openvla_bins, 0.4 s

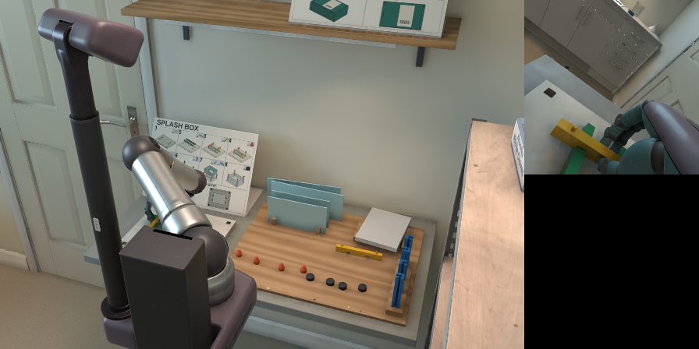R -361 156 1925, -18 80 57, -92 -35 20, 8, tips 15 36 124, 24 59 125, 7 59 125, -10 43 56, -22 42 51. Base. Camera 1202, -1 -85 -53

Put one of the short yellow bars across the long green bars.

129 130 130 128 128 128 0 128 128 128 128 128 128 128 128 128 128 128 128 128 128 128 128 128 128
